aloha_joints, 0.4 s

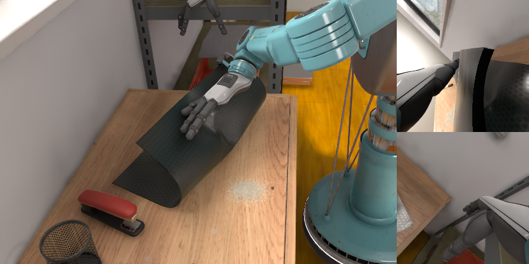R joints 87 5 -80 83 42 -88 75, 566 41 961, 0 0 -100, 100 0 0, 96, tips 15 -12 123, 21 106 124, 4 106 125. L joints 89 51 -112 113 30 -109 135, 486 386 868, 15 34 -93, -38 -85 -37, 30, tips 56 -104 74, 26 -144 97, 4 -153 102. Torso joints 280. Camera 333 1090 1411, 20 -78 -60, -98 -20 -8
[1.546, 0.885, -1.947, 1.964, 0.524, -1.898, 2.356, 0.31, 0.056, -0.104, 0.074, 0.026, -0.144, 0.097, 0.004, -0.153, 0.102, 1.525, 0.081, -1.395, 1.454, 0.732, -1.542, 1.308, 1.00, 0.015, -0.012, 0.123, 0.021, 0.106, 0.124, 0.004, 0.106, 0.125, 0.280]

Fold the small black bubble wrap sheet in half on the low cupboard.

[1.463, 0.919, -1.970, 1.974, 0.474, -1.906, 2.443, 0.31, 0.056, -0.104, 0.074, 0.026, -0.144, 0.097, 0.004, -0.153, 0.102, 1.525, 0.081, -1.395, 1.454, 0.732, -1.542, 1.308, 1.00, 0.015, -0.012, 0.123, 0.021, 0.106, 0.124, 0.004, 0.106, 0.125, 0.280]
